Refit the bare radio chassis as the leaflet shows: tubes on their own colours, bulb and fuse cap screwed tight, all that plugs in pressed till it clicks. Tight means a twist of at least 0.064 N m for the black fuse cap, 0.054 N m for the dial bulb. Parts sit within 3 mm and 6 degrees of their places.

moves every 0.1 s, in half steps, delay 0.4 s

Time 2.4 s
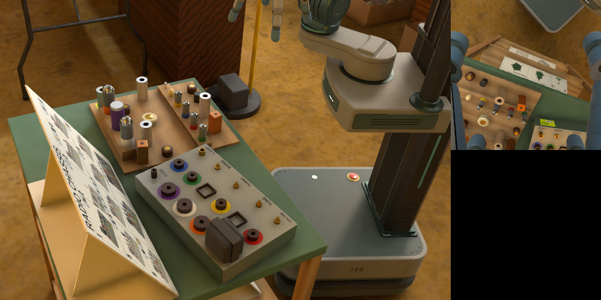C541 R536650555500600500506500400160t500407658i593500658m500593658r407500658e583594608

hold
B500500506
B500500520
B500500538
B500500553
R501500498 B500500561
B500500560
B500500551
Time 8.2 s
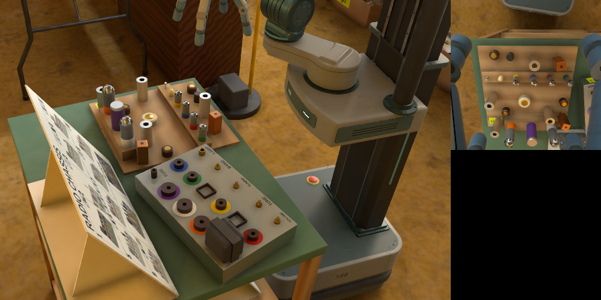C541 R499654550500600500469500405154t500414658i587500658m500587658r413500658e556594595

R429556541t500513500i488500500m500488500r512500500
R445582532t500512500i488500500m500488500r512500500
R461598523t500512500i488500500m500488500r512500500
R473604516t500512500i488500500m500488500r512500500
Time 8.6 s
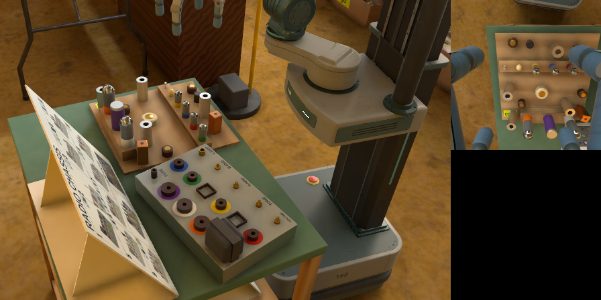C541 R483655560500600500469500405126t500429657i573500658m500573658r427500658e549594591

R482608509t500512500i488500500m500488500r512500500
R487608506t500512500i488500500m500488500r512500500
R492604504t500512500i488500500m500488500r512500500
R497594501t500512500i488500500m500488500r512500500
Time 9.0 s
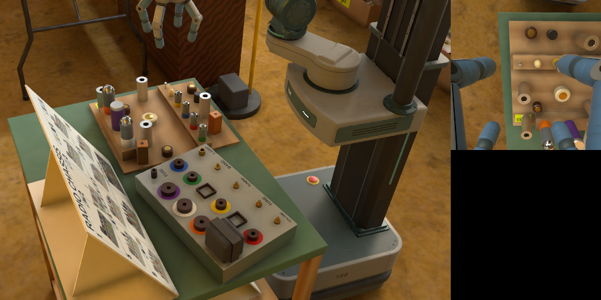C541 R472673566501600499469500405096t500444657i559500658m500559658r441500658e540595590

R500574500t500512500i488500500m500488500r513500500
R500554500t500512500i487500500m500487500r513500500
R500528500t500512500i487500500m500487500r513500500
Rt500505500i487500500m500487500r513500500
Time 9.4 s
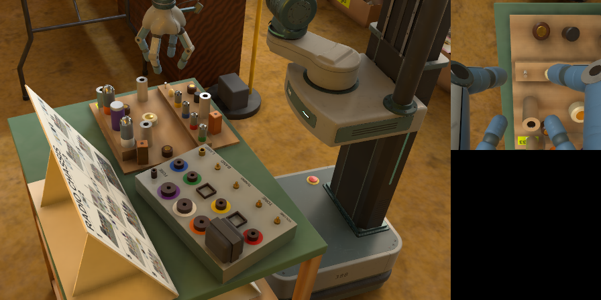C541 R470695567500600500468500405066t500460657i545500658m500545658r455500658e532598588

Rt500505500i492500500m500492500r508500500
Rt500504500i494500500m500494500r506500500
Rt500504499i495500498m500495498r505500498
R502506501t500509496i487500494m500487494r513500494
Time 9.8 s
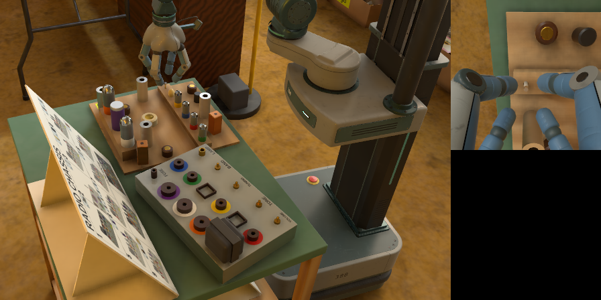C541 R470704567500600500469500405035t500475658i529500658m500529658r471500658e528600586

R502518501500502500500t500501500i499500500m500499500r501500500
R502524501t500498502m500502502
R502524501t500496502
R502520501i502500501m500502501
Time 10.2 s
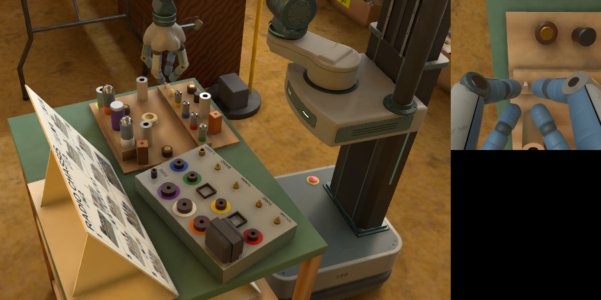C541 R470704567500600500468499405022t500480657i521500657m500521657r479500657e528600586

R502516501
R500510500
hold
hold
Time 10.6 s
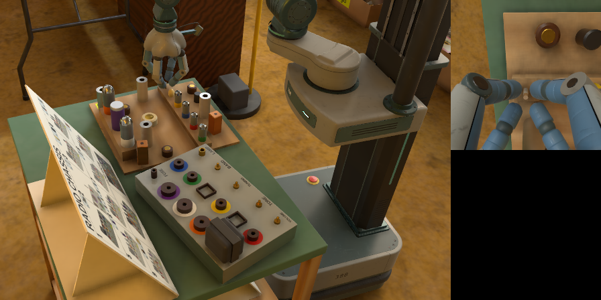C541 R470709568500600500468500405021t500480658i520500657m500520657r480500657e526601586

hold
Rt500505500i496500500m500495500r505500500
hold
Rt500505500i495500500m500495500r505500500
Rt500505500i495500500m500495500r505500500
Rt500505500i495500500m500495500r505500500
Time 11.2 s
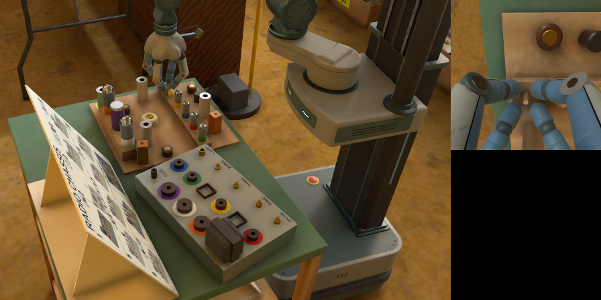C541 R470711568500600500468500405022t500480658i520500657m500520657r480500657e525601586

Rt500505500i495500500m500495500r505500500
Rt500506500i495500500m500495500r505500500
Rt500502500i495500500m500496500r506500500
Rt500502499i498500499m500498499r502500499
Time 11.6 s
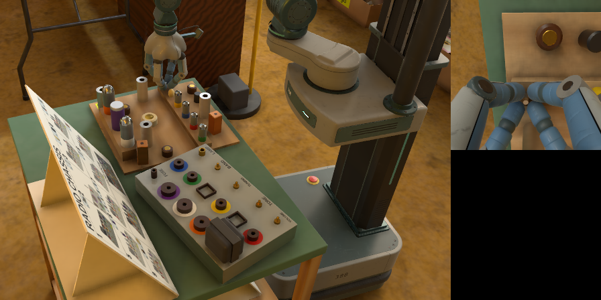C541 R470711568500600500468500405010t500486658i515500657m500515658r485500657e525601586

R500498500t500505497i494500497m500493496r506500496
R500480500t500508495i490500494m500488493r511500493
R501454498503500499500t500510495i487500493m500485492r514500492
R499426491503498499500m500486492r513500493
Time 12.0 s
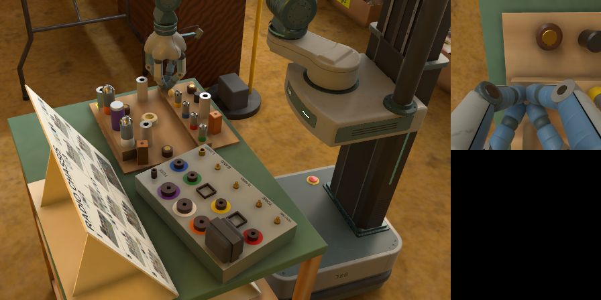C541 R470711568500600500468499405003t500490659i511500658m500512659r489500659e525601586

R499412478500496500500i488500493
R500416451500496500500e525490496
R501430422501494498500
R502454401501494498500
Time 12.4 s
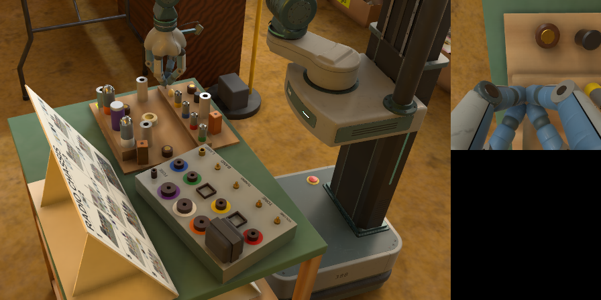C541 R470706568500600500468500405001t500491657i510500658m500511658r490500658e527600586

R500476388500494500500
R501490384500492500500
R502498382498492499500
R501500384498492499500
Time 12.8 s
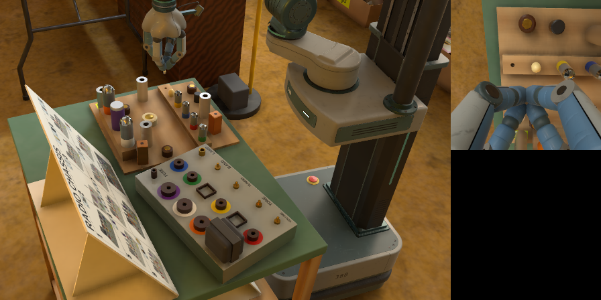C541 R470689558500600501470500404001t500491658i510500657m500511658r490500658e532598585

R501500384500492500500
R501500384500494500500
R501502384500494500500
R501502386498492499500
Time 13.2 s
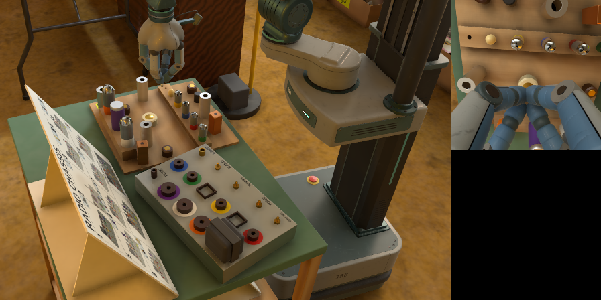C541 R471686534500600501475501403001t500491658i510500657m500511658r490500658e528599573

R501500384497492501500
R501502384499492502500
R502506387499494502500e480538417
R502512393500494500500
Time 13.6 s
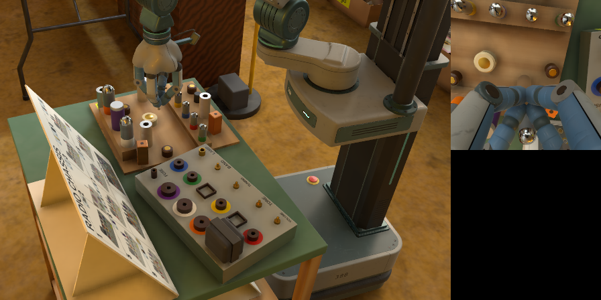C541 R471686510500600501480501402001t500491658i510500657m500511658r490500658e522602557

R500518405
R500526430497496501500
R500530458497496501500
R499518483
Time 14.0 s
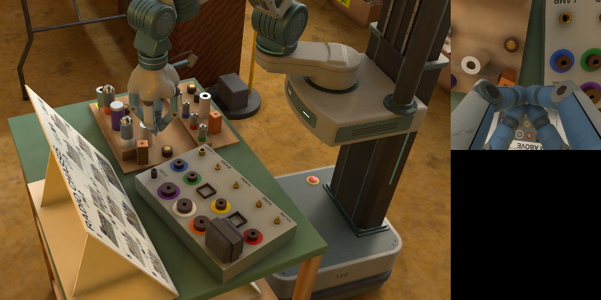C541 R471686485500600501486501401001t500491658i510500657m500511658r490500658e517609539

R499508496
hold
hold
hold
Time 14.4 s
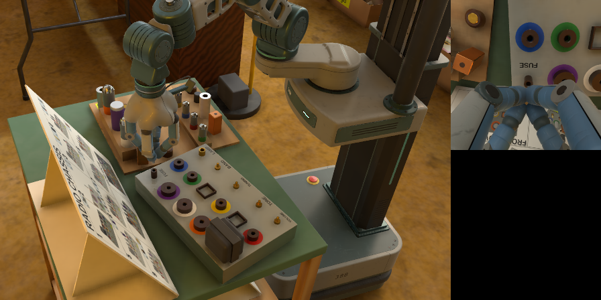C541 R471691470501600501489501401001t500491658i510500657m500511658r490500658e514616526

hold
R502502501499500502500
R502504501
R502512501
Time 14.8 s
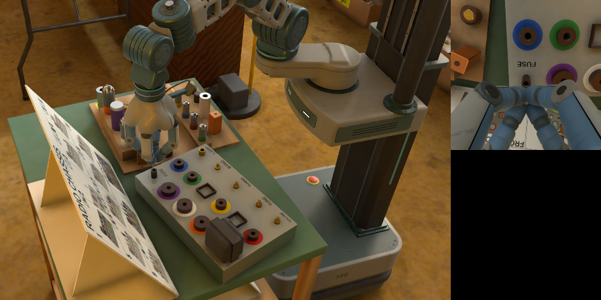C541 R471692469500600500489500401001t500491658i510500657m500511658r490500658e514616526

R500518500
R500520500t500508496i489501494r513501493
R500516500i489501494r513501493
R502514501i489501494m499485492r513501493
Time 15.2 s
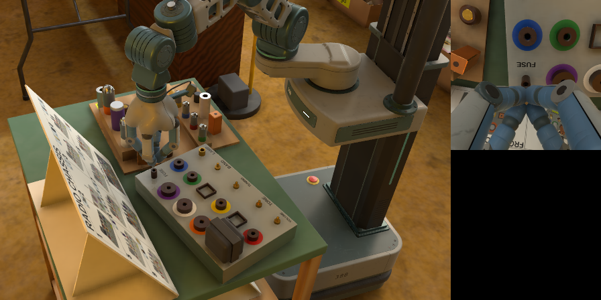C541 R472693469499600500489500401001t500491658i510500657m500511658r490500658e515616526

R500512500i489501494r513501493
R500512500i489501494r513501493
R500512500i489501494r513501493
R500512500i489501494r513501493
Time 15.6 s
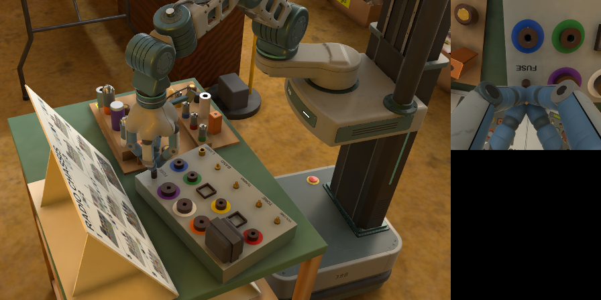C541 R471697470500600500489500401001t500491658i510500657m500511658r490500658e514617526

R500510500i489501494r512501493
Ri489502494r512502493
Ri489502494r513502493
Ri489502493r512502493
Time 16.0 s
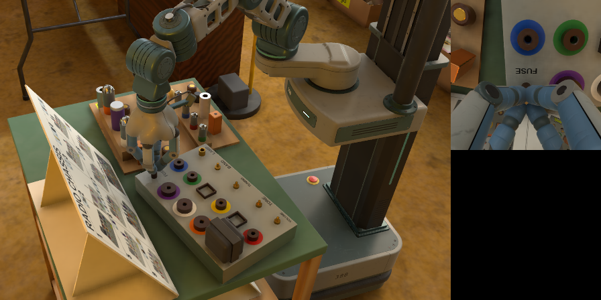C541 R472699470500600500489500401001t500491658i510500657m500511658r490500658e514617526

Ri488502493r512502493
Rt500506497i491501495m500489494r509501495
Rt500502499i497500499m500496498r503500499
Rt500499500i501500500m500501500r499500500
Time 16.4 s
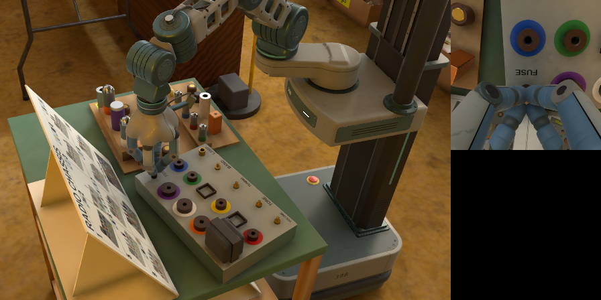C541 R472700470500600500489500401001t500491658i510500657m500511658r490500657e514617526

Rt500497500i503500500m500503500r497500500
Rt500495500i505500500m500505500r495500500
Rt500485499i514500499m500513499r486500499
Ri511500500m500510499r489500499
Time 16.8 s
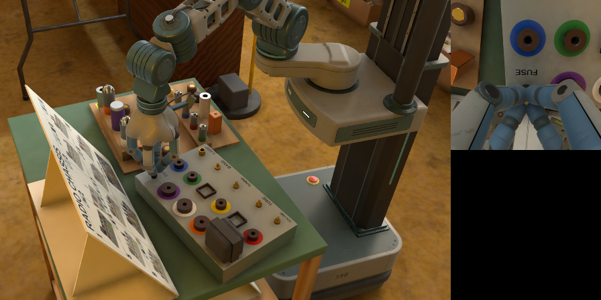C541 R472700470500600500489500401002t500490658i511500658m500511658r489500658e514617526

R500500500t500492500i507500500r493500500
Rt500499500m500502500
hold
hold
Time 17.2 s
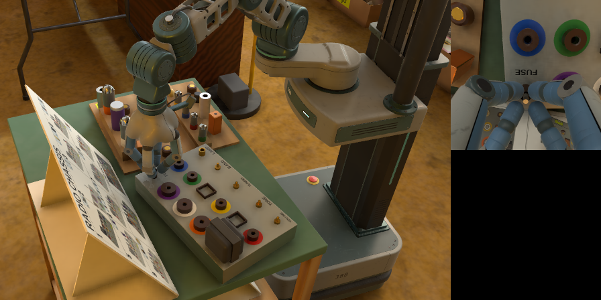C541 R472700470500600500489500401021t500480658i520500657m500520658r480500658e514617526

hold
R499478502
R499456508
R501442534498502499500
R502444564501506498500
R502458594501508498500
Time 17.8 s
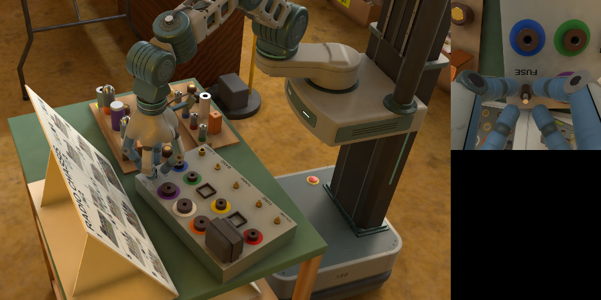C541 R472700470500600500489500401029t500476657i524500657m500524658r476500658e514618526

R504476607500506500500
R505490616500506500500
R504496618501508498500
R503500615501508498500
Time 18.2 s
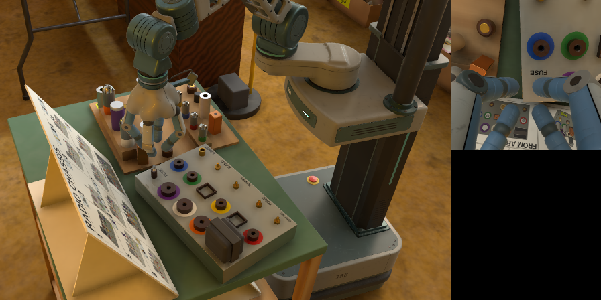C541 R472689479500600500486500401029t500476657i524500657m500524658r476500658e516612532

R503500615501508498500
R503500615503508499500
R503500615503510499500e527488577
R503500615501508498500
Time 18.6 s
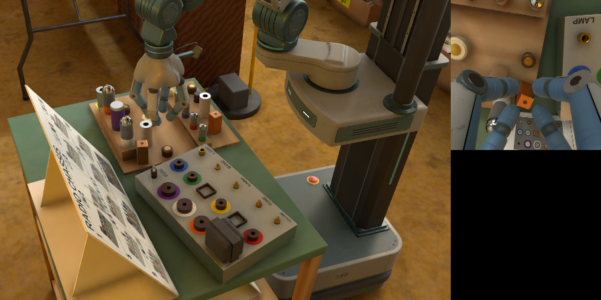C541 R473687503500600499481499402029t500476657i524500657m500524658r476500658e521604551

R504502618501508498500
R504514613500508500500
R504528607500506500500
R503548592503506499500
